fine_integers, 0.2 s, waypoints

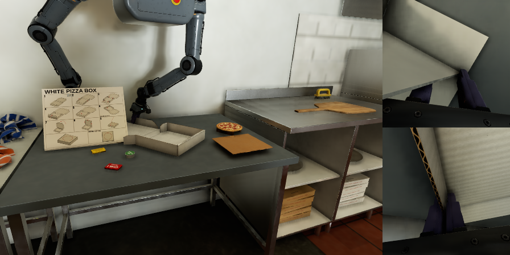R 378 -36 19, 35 23 -91, -42 91 6, 9. L 329 352 32, -22 26 -94, 97 3 -22, 40. Base. Camera -1005 526 461, 76 -57 -31, -59 -81 2
37819,-3554,1925,-5697,26741,2115,854,32917,35246,3237,-19790,-19725,-327,3989,0,0,0

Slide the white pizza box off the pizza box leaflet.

37879,-6101,938,-5772,26989,1120,49,32068,38226,3111,-19598,-19061,-905,4000,-9,-1,0
